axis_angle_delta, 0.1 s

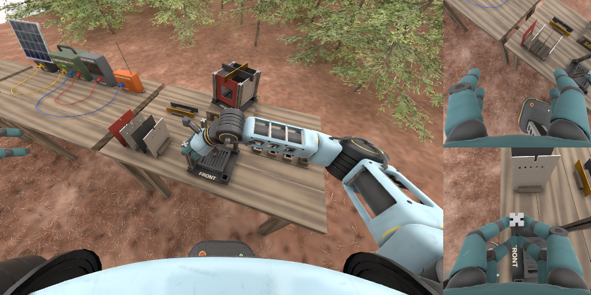R 437 116 171, 25 60 -76, 93 -37 1, 13, tips 19 -15 129, 19 14 130, -19 5 130, -19 -5 130. L 271 442 381, 58 14 -80, 32 -95 6, 112, tips 19 66 131, 19 -66 131, -19 -66 131, -19 66 131. Base. Camera 126 3 595, 60 0 -80, 1 -100 0

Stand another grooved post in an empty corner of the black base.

right position: -0.1 -0.1 -1.3; rotation: 0.94 0.34 -0.06 0.1; gripper: 0.0; thumb: 0.0 2.3 -1.2; index: -0.1 -3.8 -2.7; middle: 0.0 -3.4 -2.7; ring: 0.0 3.4 -2.7
left position: 0.0 0.0 0.0; rotation: -0.25 0.97 -0.06 0.1
base: 0.0 0.0 0.0
